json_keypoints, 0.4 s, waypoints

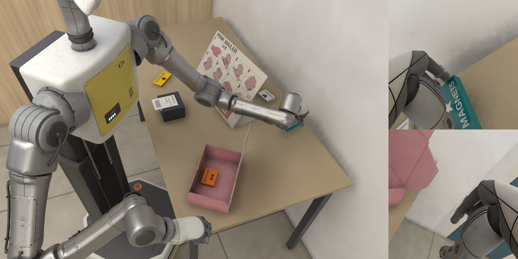R 489 -203 985, 17 12 -98, 79 57 21, 25, tips 14 22 134, 16 80 135, 6 46 80, -11 44 71. L 662 509 860, -16 11 -98, -54 -84 0, 68, tips 9 6 134, 19 -107 136, 7 -48 68, -11 -47 60. Base. Camera 622 -531 1884, -27 60 -75, 91 41 0
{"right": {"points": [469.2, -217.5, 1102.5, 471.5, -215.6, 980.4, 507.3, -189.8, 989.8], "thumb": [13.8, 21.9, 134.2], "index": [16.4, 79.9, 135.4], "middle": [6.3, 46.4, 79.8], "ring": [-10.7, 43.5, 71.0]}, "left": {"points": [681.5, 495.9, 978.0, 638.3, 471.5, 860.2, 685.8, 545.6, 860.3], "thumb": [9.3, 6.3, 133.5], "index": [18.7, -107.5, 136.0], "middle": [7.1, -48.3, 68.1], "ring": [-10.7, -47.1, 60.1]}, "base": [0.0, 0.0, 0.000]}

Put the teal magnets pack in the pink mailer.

{"right": {"points": [468.5, -217.8, 1102.6, 471.1, -215.6, 980.5, 506.7, -190.1, 990.0], "thumb": [13.7, 22.2, 134.2], "index": [16.0, 79.9, 135.7], "middle": [6.2, 47.1, 79.6], "ring": [-10.7, 43.5, 71.1]}, "left": {"points": [620.2, 442.4, 1054.3, 590.3, 448.0, 932.7, 651.5, 486.0, 941.0], "thumb": [4.4, -11.2, 134.6], "index": [18.3, -95.9, 138.8], "middle": [7.1, -47.8, 68.5], "ring": [-10.7, -46.5, 60.4]}}
